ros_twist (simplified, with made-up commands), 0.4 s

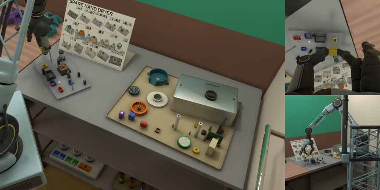R 315 582 990, -2 4 -100, -17 98 4, 19, tips 0 -22 175, 30 98 176, 0 21 178, -30 98 176. Base. Camera 196 -561 1823, 37 59 -72, 89 -44 9

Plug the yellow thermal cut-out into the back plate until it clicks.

twist: {linear: {x: -0.015, y: 0.025, z: -0.157}, angular: {x: 0.00, y: 0.00, z: -0.02}}
gripper: {position: 0.005}
thumb: {thumb_x: 0.000, thumb_y: 0.000, thumb_z: 0.000}
index: {index_x: 0.000, index_y: 0.000, index_z: 0.000}
middle: {middle_x: 0.000, middle_y: 0.000, middle_z: 0.000}
ring: {ring_x: 0.000, ring_y: 0.000, ring_z: 0.000}
cmd_vel: {linear: {x: 0.000, y: 0.000}, angular: {z: 0.000}}
